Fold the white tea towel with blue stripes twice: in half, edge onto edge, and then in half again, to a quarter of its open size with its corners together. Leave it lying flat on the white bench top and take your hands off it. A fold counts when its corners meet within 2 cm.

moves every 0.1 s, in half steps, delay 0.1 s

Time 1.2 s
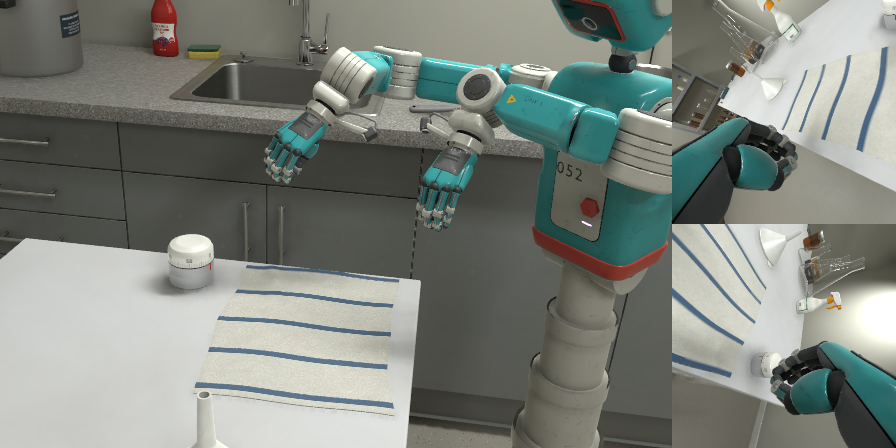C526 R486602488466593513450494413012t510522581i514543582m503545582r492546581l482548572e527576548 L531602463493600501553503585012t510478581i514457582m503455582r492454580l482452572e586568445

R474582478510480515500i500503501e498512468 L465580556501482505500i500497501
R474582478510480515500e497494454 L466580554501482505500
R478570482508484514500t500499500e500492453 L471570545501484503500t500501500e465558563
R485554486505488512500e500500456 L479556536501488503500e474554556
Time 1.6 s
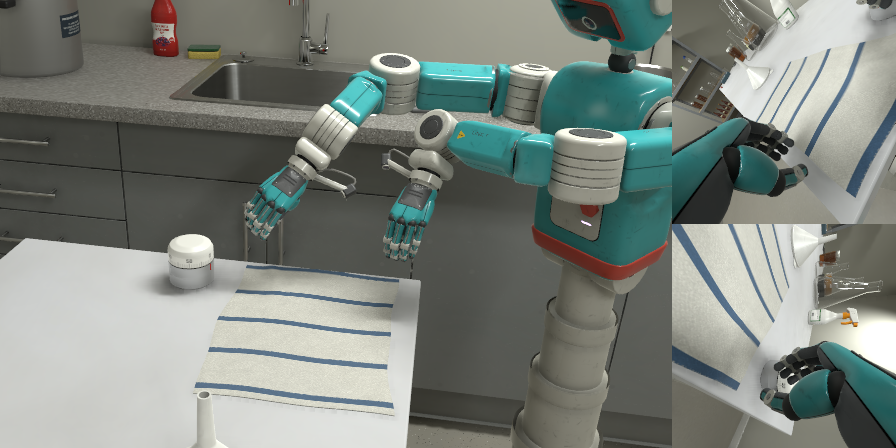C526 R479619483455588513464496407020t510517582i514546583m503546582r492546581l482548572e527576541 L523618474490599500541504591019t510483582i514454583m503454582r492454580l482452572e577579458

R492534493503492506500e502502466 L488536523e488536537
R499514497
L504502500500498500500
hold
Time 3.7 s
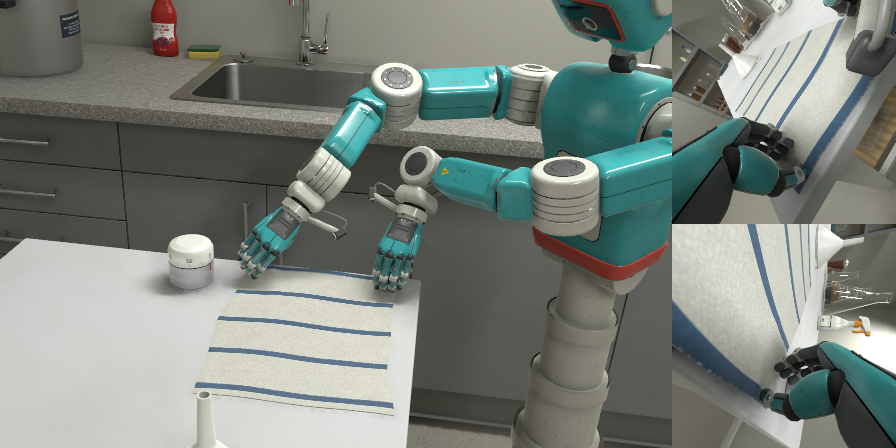C526 R477630482451586513467495406020t510516582i513546583m503546582r492546581l482548572e527580536 L522630477489599501539503592019t510484582i514454583m503454582r492454580l482452572e576589463

Ri501500500
Lt500501500
Rt501505500i501495500m500495500r500494500l500495500 Lt500496500i500506500m500505500r500506500l500505500
hold
Ri501495500m500495500r500494500l500495500 Li500506500m500505500r500506500l500505500
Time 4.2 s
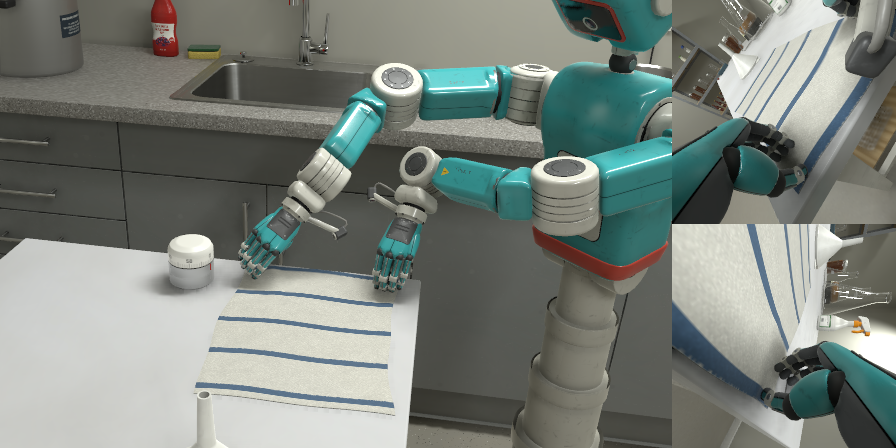C526 R477630482451586513467495406014t510519582i513545583m503542583r492542581l482544572e527580536 L522630477489599501539503592014t510481582i514458583m503458583r492458581l482456572e576589463

Rt500504500i501493500m500495500r500494500l500495500 Lt500496500i500506500m500505500r500506500l500505500
Rt500504500i501493499m500495500r500494500l500495500 Lt500496500i500506499m500505500r500506500l500505500
R505504503t500504500i501491499m500495500r500494500l500495500 Lt500496500i500507499m500505500r500506500l500505500
Rt500505500i501491499m500495500r500494499l500495500 Lt499496500i500506499m500504500r500506499l500505500
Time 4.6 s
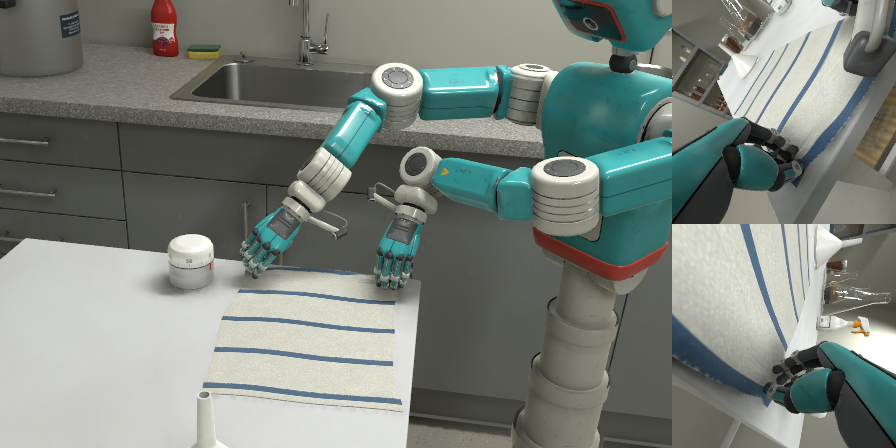C526 R478630482451586512467495406006t510523582i513542584m503537583r492536581l482539572e527580536 L522630477489599501539503592004t510478582i514465583m503463582r492464581l482461572e576589463

Rt500505500m500495500r500494499l500495500 Lt499496500m500504500r500506499l500505500
Rt500506500i501490498m500495500r500495500l500495500 Lt499495500i500505498m500504500l501505500
Rt500506500i501489498m500495500l501495500 Lt499494500m500505500r500503500l501505500
Rt500506499i500490497 Lt499496500m500505500
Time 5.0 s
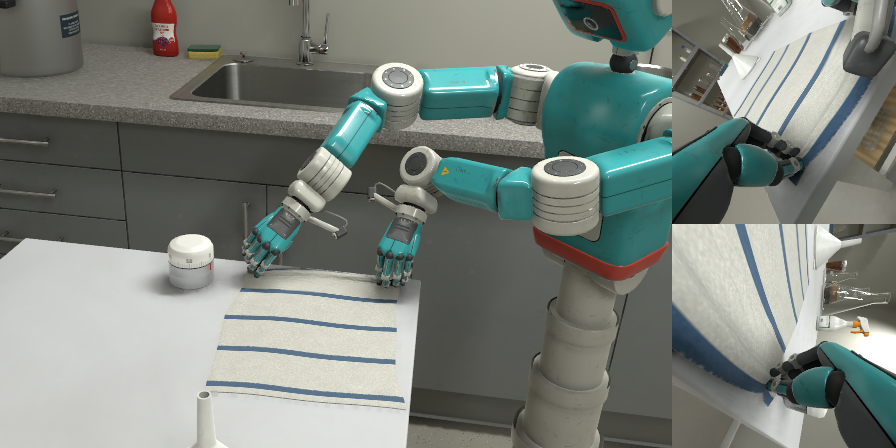C526 R478630481451586512467495406000t510527583i514536584m502531584r491529581l481532573e527580536 L522630477489599501539503592000t510476583i514467583m503467583r492471580l482468573e576589463

Ri499494498m500498499 Lt500494498i499502499m500501499
Rt501512496i499495498m501496498 Lt500488496i499505498m500502498
Rt503518493i499493497m501495497 Lt501482493i499508497m501504497
Rt503520492i499492497m501494497 L503502499t502481492i499509496
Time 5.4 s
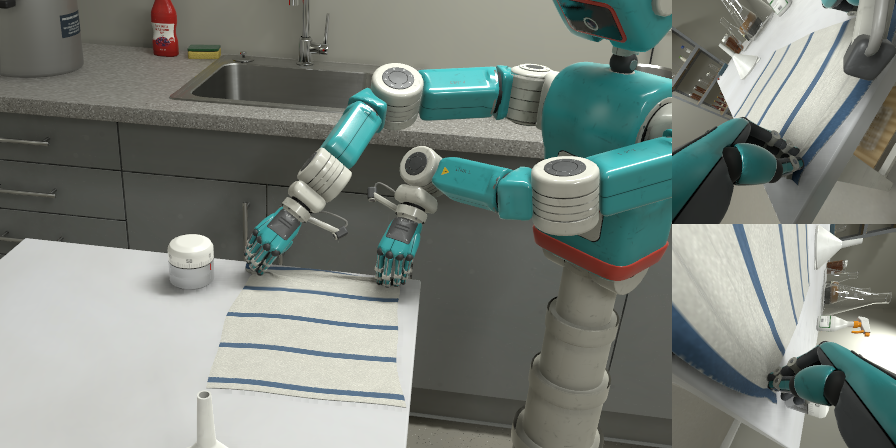C526 R478630482451586513467495406000t509530582i514531582m503531584r492528581l482530572e527580536 L522630477489599501539503592000t510475583i515467583m503467583r492472580l482470572e576589463

R503500502 L504498498
R503496502 L503494499t501481493i498509496
R503488502i499492496m501493496 L504488500
R505482503t503515494i499493497 L504482500t501482493m500506498
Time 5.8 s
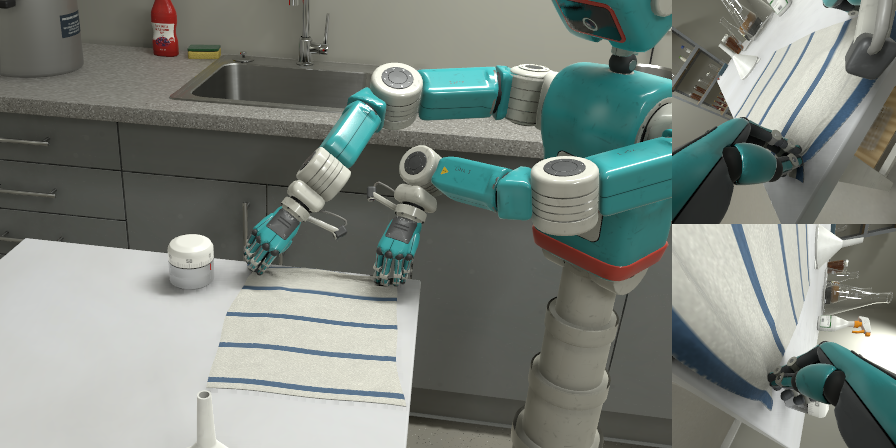C526 R477629482451586513467496406000t508532582i514531582m502531584r492528581l482530572e527579536 L522629477489599501539503592000t511473583i518468583m504467583r492472580l482470572e576589463

R508486502t503513495m501494497
Rt504515494m502494497 L507494500
Rt504516493i499492496 Lt501482493
Rt502498500i500501500m501501499r500504500l499504500
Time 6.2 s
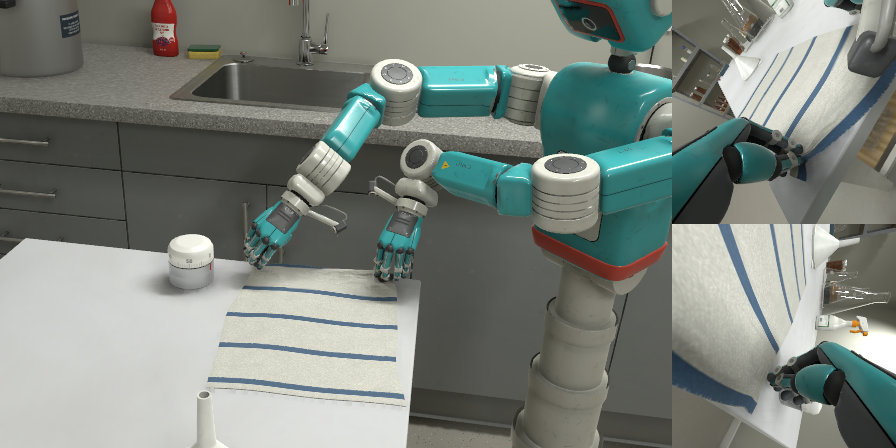C526 R477627482451586513467495406000t509532582i514531582m503531584r492528581l482530572e527579537 L522627477489599501539503592000t511473583i518468583m504468584r492472580l482470572e576588462

Rt501498500 Lm499506497
hold
R506494501t502508497i499495498m500496497l500501500 L504494500
R508470502494500503500t502506498i499496499m500497498 L504470500498502503500i495509496
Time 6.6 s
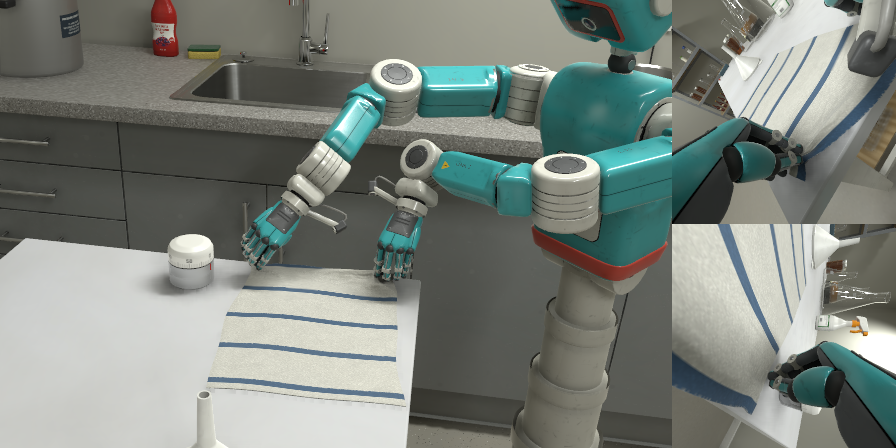C526 R477627482451586513467496406000t508531582i514532582m502533583r492532581l482534572e527578537 L522627477489599501539503592000t511472583i518467583m503468583r492472580l482470572e576588462

R511442504485500505500t502505499 L506444501494504506500
R512422507480500507500 L507420504491506507500
R511410509477498507500t501502499i500498499m500498499 L509408505491506507500e500444496
R512404507476498509500t501497500i501501500m500499500 L509402505490506508500e501430498
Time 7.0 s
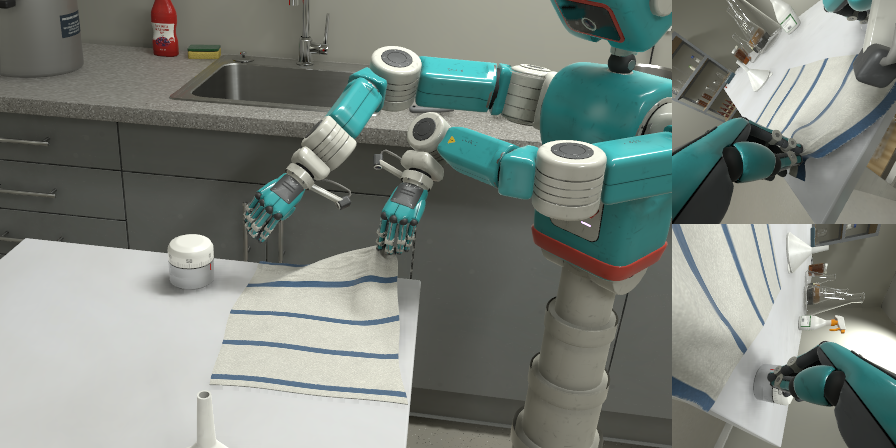C526 R478612483447585501468481407000t508532582i514532582m502533583r492532581l482533572e527573545 L522612477485599496542510590000t511472583i518467583m503468583r492472580l482470572e576579461

R512400507476498509500 L509402505490506508500e504424505
R510402506476500509500t501501499i501500500m501498499 L510402503490506508500e509422508
R510400506476500509500i500501500 L510400503490506508500e514426511
R510400506476498509500m500499499 L510400503490508508500e520426514
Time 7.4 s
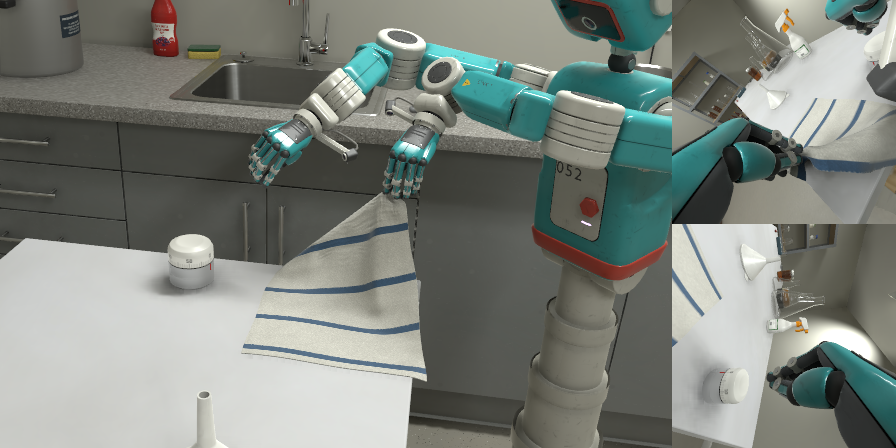C526 R480591484442580486471463412000t508530581i515531582m502533583r492532581l482533572e529567553 L523591478478597490545519587000t511472583i518467583m503468583r492472580l482470572e578563461

R510402506476498509500 L510402503491508507500e524430519
R510406506476498509500 L510404503491506507500e523438523
R510410506477498507500 L510408503490506508500e520454521
R509422505480500507500 L508422502493506508500e517464519
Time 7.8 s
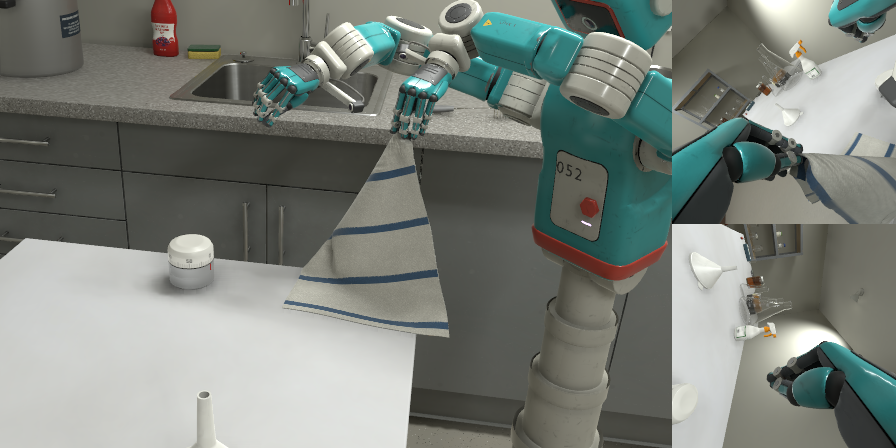C526 R481573485438574473474448418000t508530581i514531582m502533583r492532581l482533572e531564556 L524573479473595485548526584000t511472583i518467583m503468583r492472580l482470572e582551464

R507436504485500505500 L508436502494504506500e516470521
R506454501488500505500i501501500 L506454501495502504500e512478519
R506470501491500504500m501498499 L506468501496502502500
R504484500 L504484500
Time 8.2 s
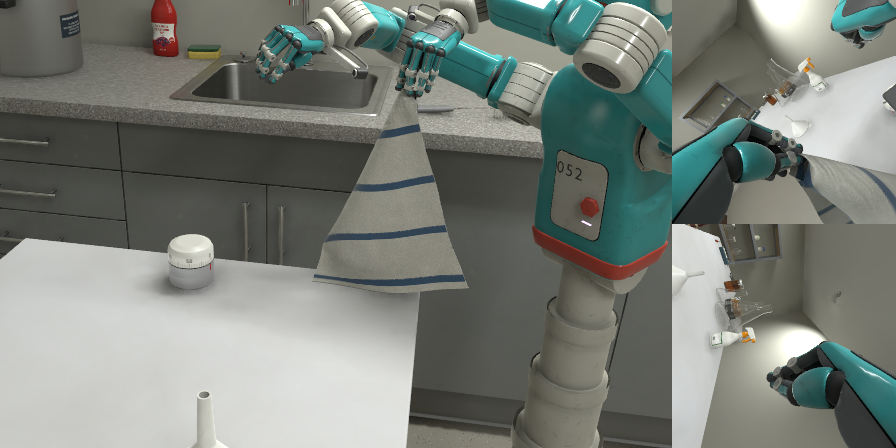C526 R481561485435568465476439424000t508530581i515530582m502533583r492532581l482533572e532561557 L525560480469594482549531581000t511472583i518467583m503468583r492472580l482470572e586544468

hold
hold
Rm500498499 L505500499
hold
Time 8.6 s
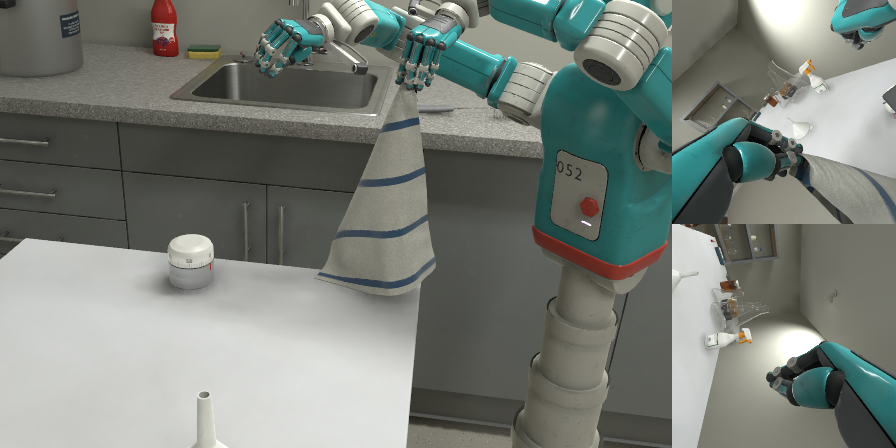C526 R481559485435567465477438425000t508530581i515530582m502533583r492532581l482533572e532561557 L525559480469593482549532581000t511472583i518467583m503468583r492472580l482470572e587543469

hold
hold
R503500499
hold
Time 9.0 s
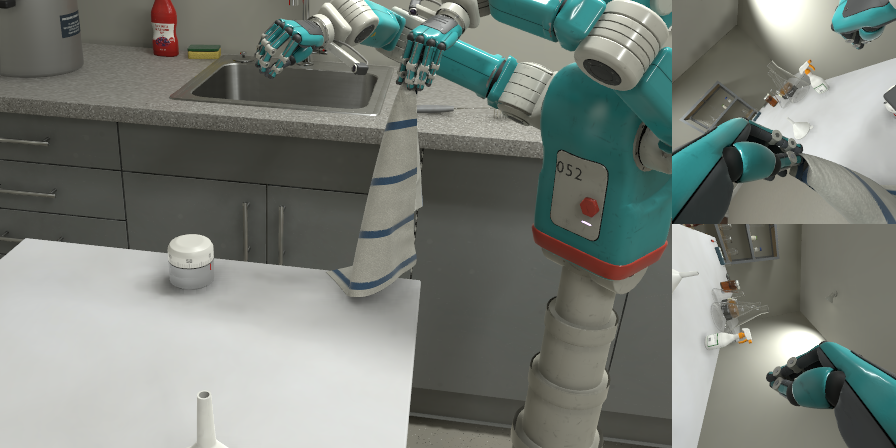C526 R481559485435567465477438425000t508530581i515531582m502533583r492532581l482533572e532561557 L525559480469593482549532581000t511472583i518467583m503468583r492472580l482470572e587543469

hold
hold
hold
hold
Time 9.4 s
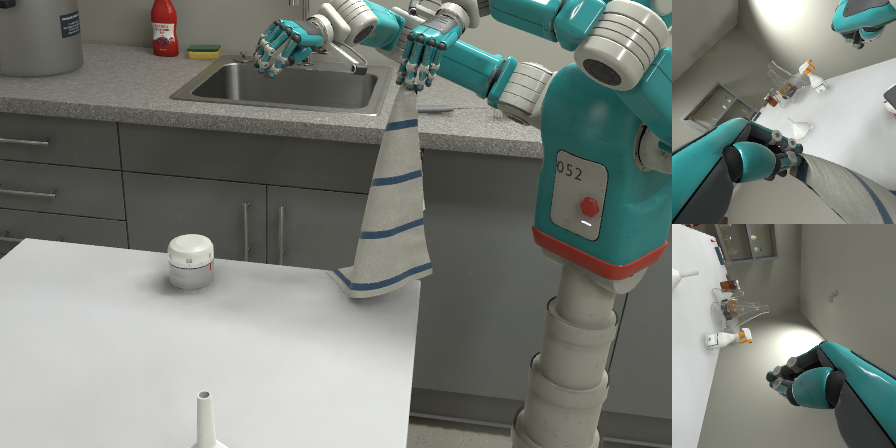C526 R481559485435567465477438425000t508530581i515531582m502533583r492532581l482533572e532561557 L525559480469593482549532581000t511472583i518467583m503468583r492472580l482470572e587543469

hold
hold
hold
hold
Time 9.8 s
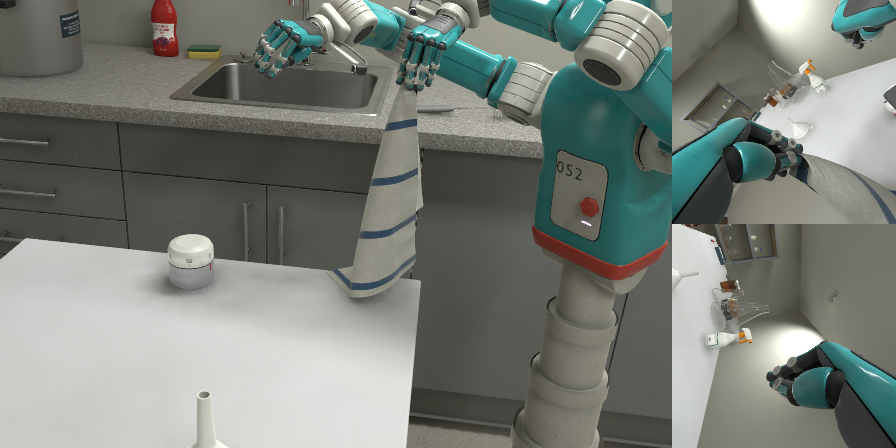C526 R481559485435567465477438425000t508530581i515531582m502533583r492532581l482533572e532561557 L525559480469593482549532581000t511472583i518467583m503468583r492472580l482470572e587543469

hold
hold
hold
hold
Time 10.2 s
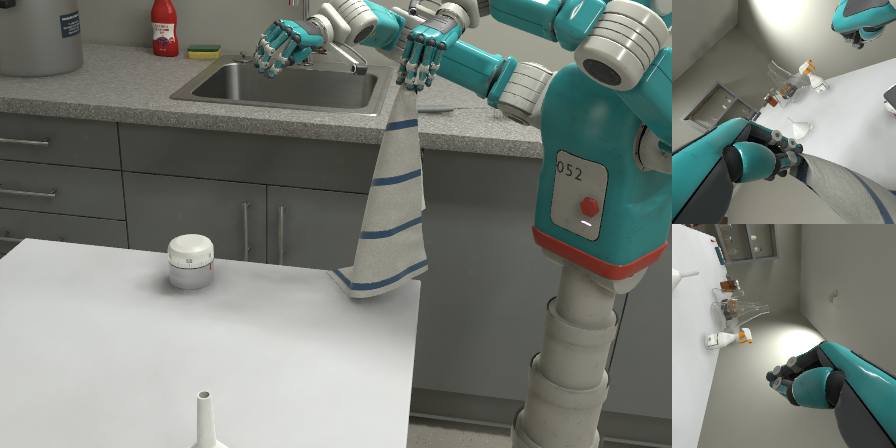C526 R481559485435567465477438425000t508530581i515531582m502533583r492532581l482533572e532561557 L525559480469593482549532581000t511472583i518467583m503468583r492472580l482470572e587543469

hold
hold
hold
hold
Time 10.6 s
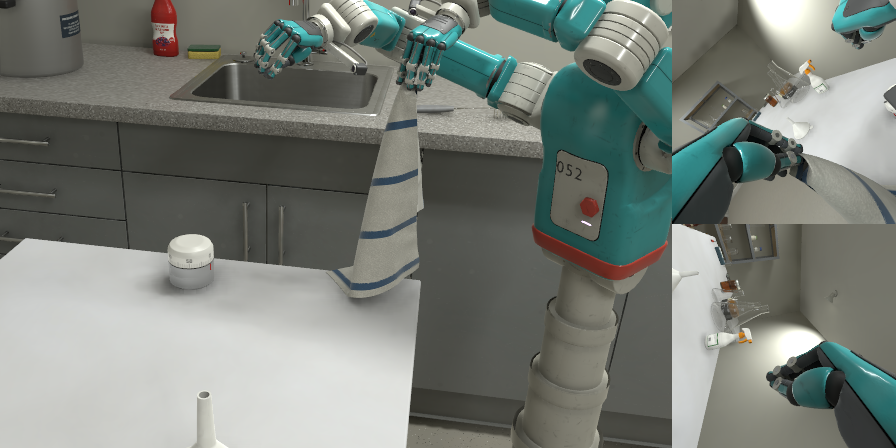C526 R481559485435567465477438425000t508530581i515531582m502533583r492532581l482533572e532561557 L525559480469593482549532581000t511472583i518467583m503468583r492472580l482470572e587543469

hold
hold
hold
hold
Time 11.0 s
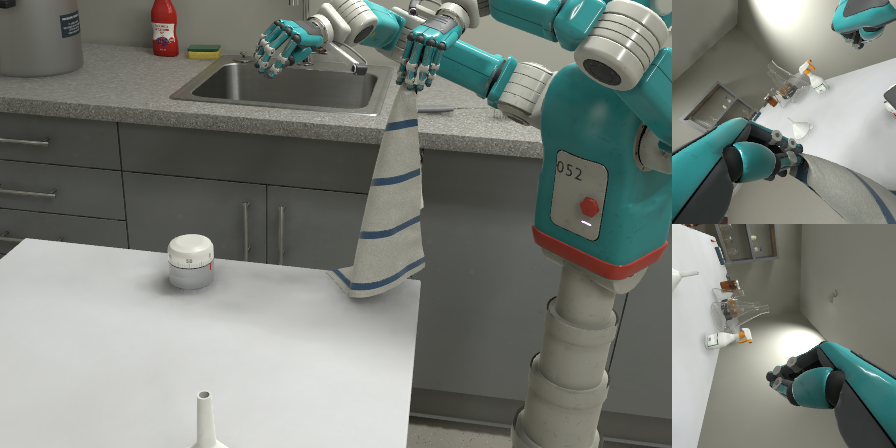C526 R481559485435567465477438425000t508530581i515531582m502533583r492532581l482533572e532561557 L525559480469593482549532581000t511472583i518467583m503468583r492472580l482470572e587543469

hold
hold
hold
hold
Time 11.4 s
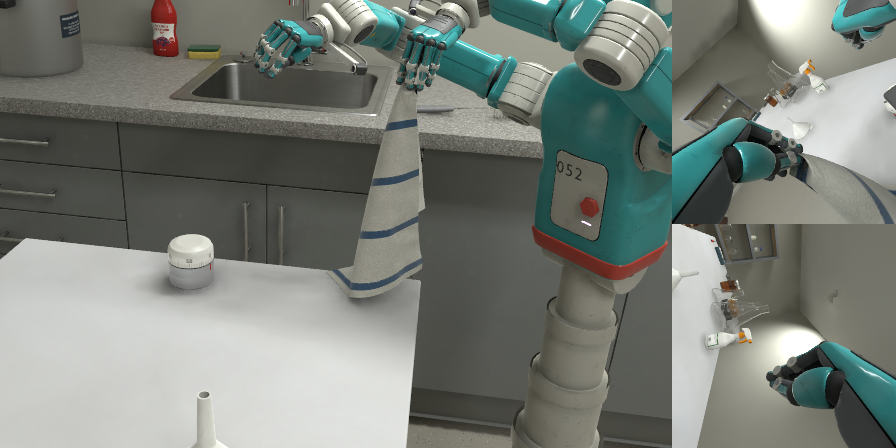C526 R481559485435567465477438425000t508530581i515531582m502533583r492532581l482533572e532561557 L525559480469593482549532581000t511472583i518467583m503468583r492472580l482470572e587543469

hold
hold
hold
hold
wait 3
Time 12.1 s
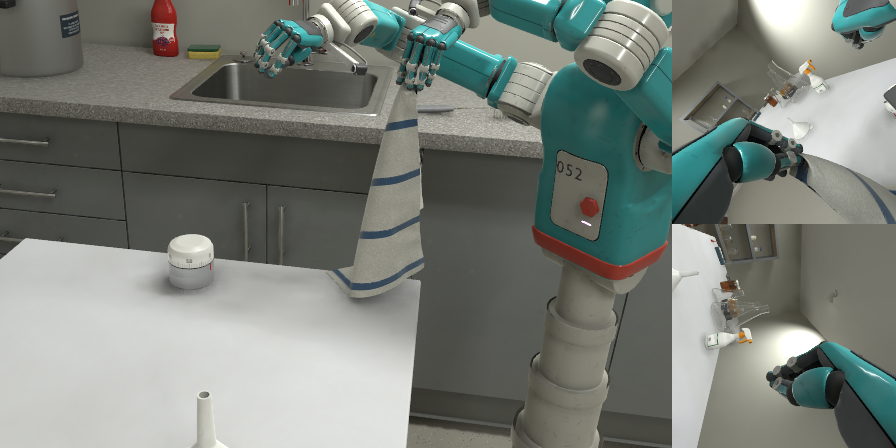C526 R481559485435567465477438425000t508531581i515531582m502533583r492532581l482533572e532561557 L525559480469593482549532581000t511472583i518467583m503468583r492472580l482470572e587543469

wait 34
Rt501502500
hold
Rt501501500
hold
hold
hold
hold
hold
hold
hold
hold
hold
hold
hold
hold
hold
hold
hold
R494506529501506491500 L487492483496506507500
R484514558502514480500t500497501i500503501m500501500r500503500l499503500 L468486465491512511500
R482518570503518479500t500490501i501509502m500507500r500509500l499508500 L448482451486518515500
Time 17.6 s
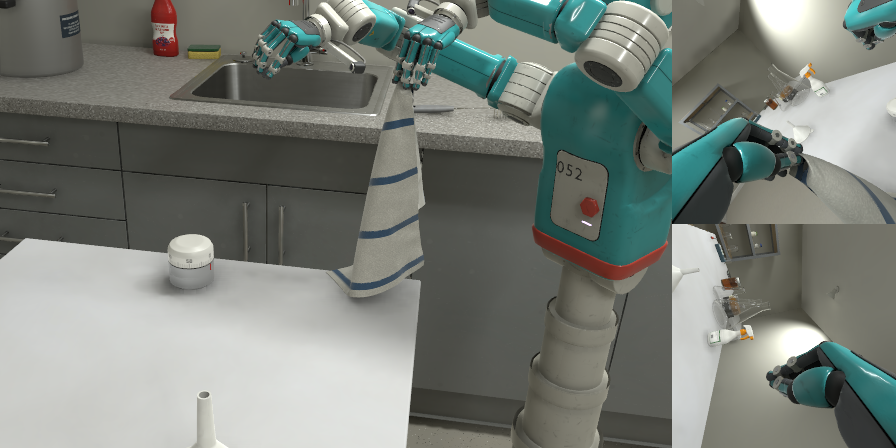C526 R479561489437570467471440426000t509531581i515531582m502533583r492532581l482533572e533561558 L522558477466592481551535579000t511472583i518467583m503468583r492472580l482470572e587544468

R483520569503520479500t500485500i500514501m499511500r500511500l500512500 L437482442483522520500i495509496
R486524566503520479500i500513500m501511499 L437486442485524521500
R493526563503518479500i499509499r500506500l500507500 L447490448489526519500
R498526559503518479500t501497500i499503499m501503500l500503500 L465494465492526514500
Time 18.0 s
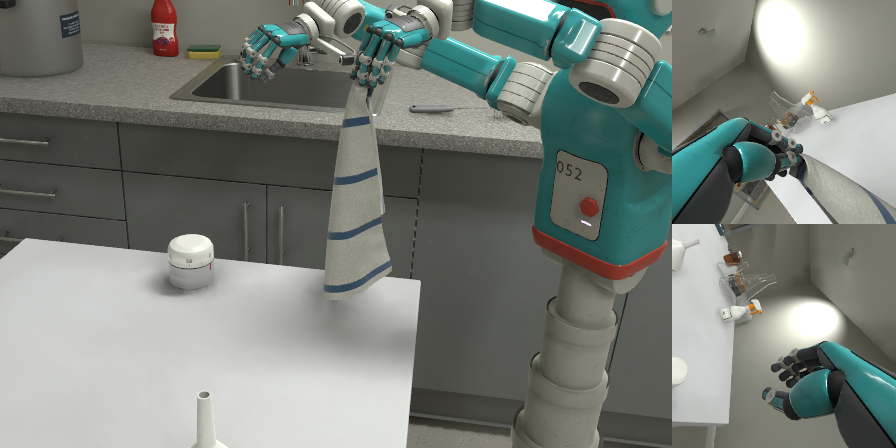C526 R475566504445581477452447430017t509517582i515545584m502544583r492543581l481545572e534564564 L508555466451585479557549566000t511472583i518468583m503468583r492472580l482470572e585548465

R502528555503518479500i499500499 L481500482497526510500
R509532556503518479500t501500500 L494512503500526504500
R515538558504518477500i499500500 L501528526500526500500e502510485
R519542558504518477500 L501548545500528496500
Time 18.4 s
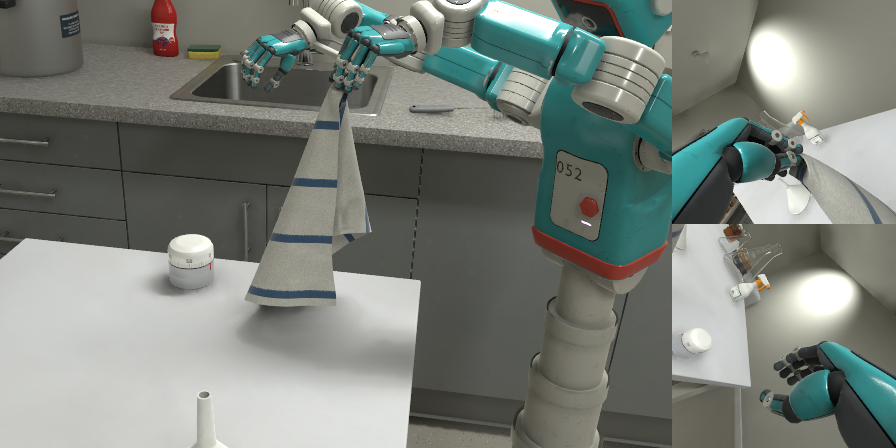C526 R476573517457589485436458436021t509516582i514546582m503546583r492546581l481547572e536567570 L503556464443581487565554553000t511472583i518468583m503468583r492472580l482470572e585551460

R521544559503518476500 L500564558501528494500
R523546555502518478500 L498576566502526492500
R524548547503516479500 L497584568502524492500e475546504
R521544536505516484500 L498586562500524493500e474552505
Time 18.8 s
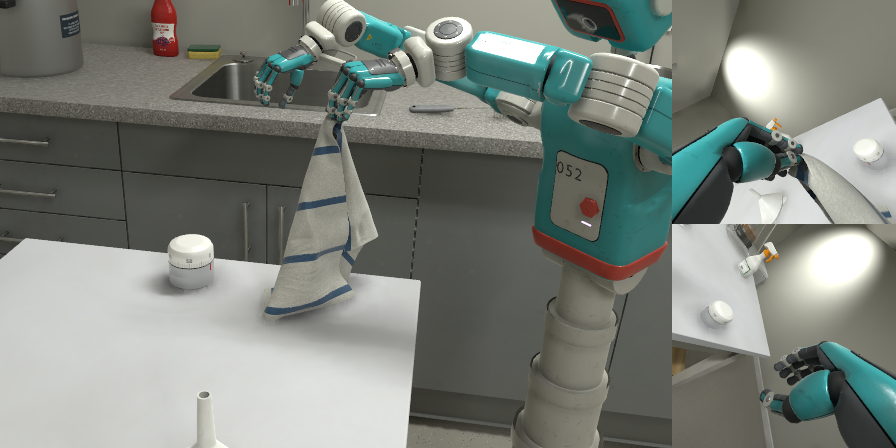C526 R480584530473596492420473446021t510516582i514546583m503546583r492546581l481547572e541573578 L502573479446584500578550537000t511472583i518468583m503468584r492472580l482470572e582558458

R518540525504516486500 L501582549500522493500e476556505
R518536508504516489500 L502574529500518493500e483552501
R519532495504516493500 L504568509499516495500e489546496
R524530484503516495500 L505568487496514495500e499552483
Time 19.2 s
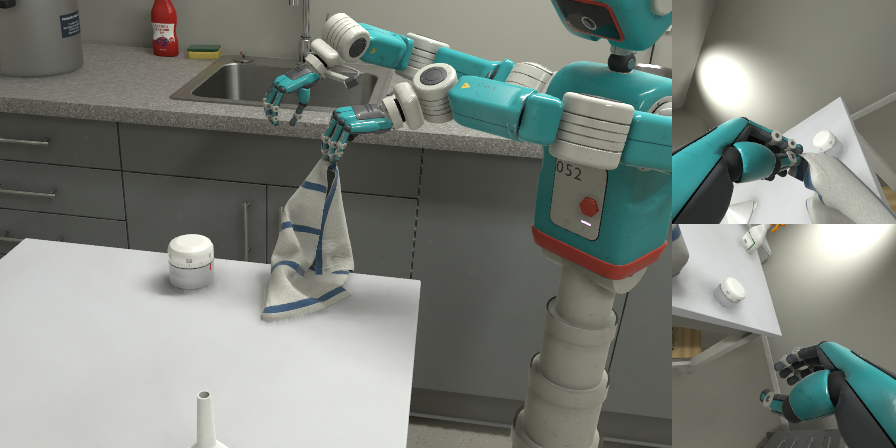C526 R484593533480598498413481455021t510516582i514546583m503546583r492546581l481547572e543575580 L501590486451587506585546525000t511472583i518468583m503468584r492472580l482470572e579568457

R529528475503516495500e494498494 L506568466493512496500e504554477
R535528465503514495500e489492487 L506570447490508497500e511546474
R538526460501514494500 L508570435489508496500
R540524456501516494500 L509566426486508496500
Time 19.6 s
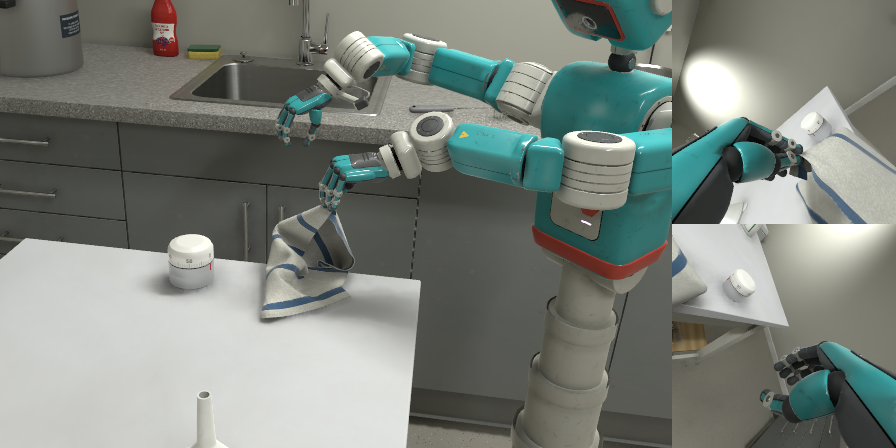C526 R489598527484599501408485464021t510516582i514546583m503546583r492546581l481547572e542575579 L501603478454589505588545517000t511472583i518468583m503468584r492472580l482470572e580576452

R541524454500516496500 L510560420486508496500
R541524454500516496500 L513550419486508496500
R541524454500516496500 L516540421483510497500
R541524454502516497500 L518524427481512496500
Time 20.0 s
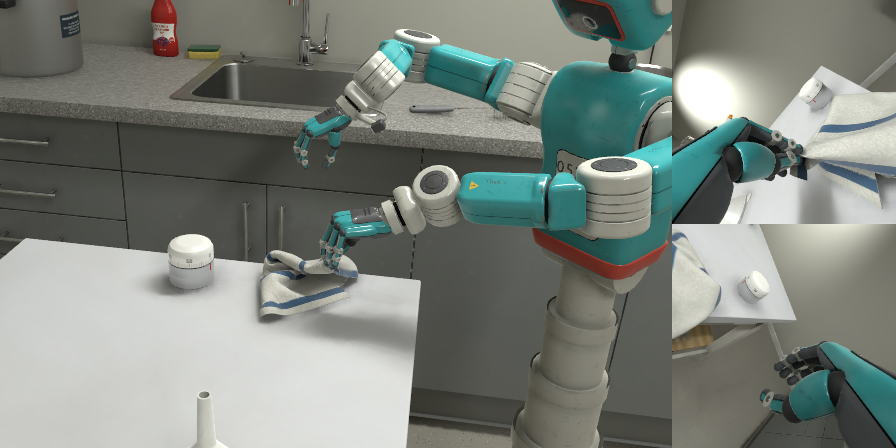C526 R498605517488599504403489476021t510516582i514546583m503546583r492546581l481547572e536571571 L503616459457590497590543505000t511472583i518468583m503468584r492472580l482470572e586582445

R541522454502518497500 L521512433481516496500e510474487
R542522453502518497500 L525504438480522495500
R543522451502518497500e476478430 L528500440479526497500
R544522449502518497500e479482422 L527496442477528500500
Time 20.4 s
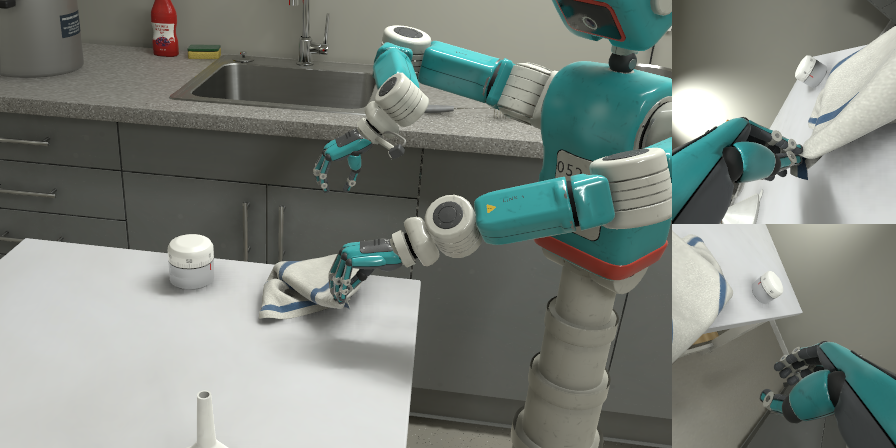C526 R506610507491599507401492489021t510516582i514546583m503546583r492546581l481547572e531568559 L507618444459591490590540484000t511472583i518468583m503468584r492472580l482470572e588574443

R544520445501518498500 L529492447476528502500e490460517
R545520443501520498500 L527494462481524500500e501488503
R547518444502520497500 L523500477488516497500e503504495
R541514450502516497500 L515500486494508499500
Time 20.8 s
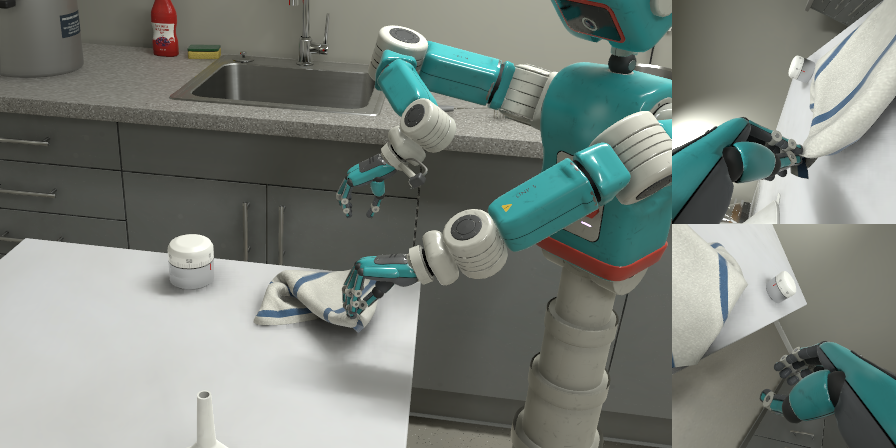C526 R515614495494599510400494503021t510516582i514546583m503546583r492546581l481547572e528567542 L511617435456589485586536464000t510472583i518468583m503468584r492472580l482470572e588569443

R532512461501512498500 L509500496497504501500
R518506481
R508500495
R503500502
